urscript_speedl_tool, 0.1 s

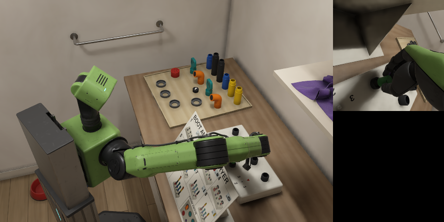R 258 1080 912, 18 95 24, -76 -2 65, 14, tips 15 33 124, 24 62 125, 6 62 125, -10 43 56. Base. Camera 1187, -1 67 75, 100 2 0

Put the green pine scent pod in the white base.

speedl(in_tool([0.001, 0.005, 0.029, 0.00, 0.00, 0.00]), a=5)
rq_move(254)
set_thumb([0.000, 0.000, 0.000])
set_index([0.000, 0.000, 0.000])
set_middle([0.000, 0.000, 0.000])
set_ring([0.000, 0.000, 0.000])
set_base([0.000, 0.000, 0.00])
